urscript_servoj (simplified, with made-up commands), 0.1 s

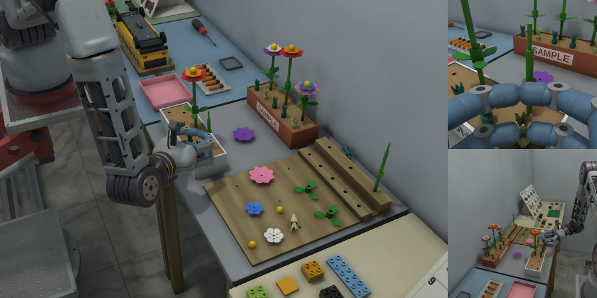R joints 79 56 108 61 83 -76, 576 -358 96, 77 59 -25, 61 -80 0, 0, tips 18 -8 130, 18 5 130, -18 11 129, -18 -10 130. Torso joints 408. Base. Camera 282 -1105 734, 33 69 -64, 90 -43 0
servoj([1.3747, 0.9828, 1.8844, 1.0691, 1.4480, -1.3191])
rq_move(255)
set_thumb([0.018, -0.008, 0.130])
set_index([0.018, 0.005, 0.130])
set_middle([-0.018, 0.011, 0.129])
set_ring([-0.018, -0.010, 0.130])
set_torso([0.408])
set_base([0.000, 0.000, 0.0000])

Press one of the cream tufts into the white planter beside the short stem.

servoj([1.3738, 0.9996, 1.8797, 1.0711, 1.4436, -1.3276])
set_thumb([0.018, -0.006, 0.130])
set_index([0.018, 0.003, 0.129])
set_middle([-0.018, 0.009, 0.129])
set_ring([-0.018, -0.008, 0.129])
